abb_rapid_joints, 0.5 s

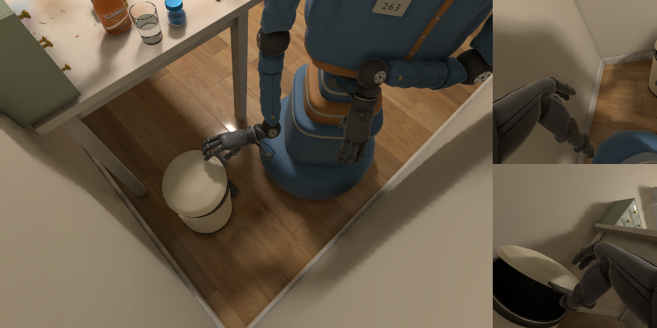R joints 1 7 -16 42 -85 -76 148, 275 -452 442, 23 -64 -74, 25 -69 68, 67, tips 17 5 124, 27 88 125, 6 89 125, -16 89 121. L joints 17 6 -76 106 -23 -93 74, 284 -51 612, -9 0 -100, -100 0 9, 96, tips 17 13 122, 29 -106 123, 6 -107 125, -18 -107 121. Torso joints 264. Camera 712 -328 1365, -41 -1 -91, -5 100 1
T_ROB_R: MoveAbsJ [0.5,6.7,-15.8,41.6,-85.1,-76.2,148.1], vmax, fine, tool0;
T_ROB_R: g_MoveTo 67.1;
T_ROB_R: Set_thumb [16.8,4.9,123.7];
T_ROB_R: Set_index [27.3,88.1,125.0];
T_ROB_R: Set_middle [5.6,88.8,124.7];
T_ROB_R: Set_ring [-16.4,89.2,121.2];
T_ROB_L: MoveAbsJ [16.7,6.1,-76.3,105.7,-22.7,-93.4,73.8], vmax, fine, tool0;
T_ROB_L: g_MoveTo 96.0;
T_ROB_L: Set_thumb [16.8,12.6,122.0];
T_ROB_L: Set_index [29.1,-105.9,123.5];
T_ROB_L: Set_middle [5.6,-106.9,124.6];
T_ROB_L: Set_ring [-18.0,-107.0,121.0];
Set_torso [263.5];

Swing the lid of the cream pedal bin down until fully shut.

T_ROB_R: MoveAbsJ [-7.4,9.1,-14.0,61.4,-83.3,-77.1,138.1], vmax, fine, tool0;
T_ROB_R: g_MoveTo 65.2;
T_ROB_R: Set_thumb [16.6,6.1,124.0];
T_ROB_R: Set_index [27.1,88.3,125.0];
T_ROB_R: Set_middle [5.6,88.2,124.7];
T_ROB_R: Set_ring [-16.7,89.2,121.2];
T_ROB_L: MoveAbsJ [21.3,7.1,-80.8,107.1,-20.3,-96.1,78.1], vmax, fine, tool0;
Set_torso [229.8];
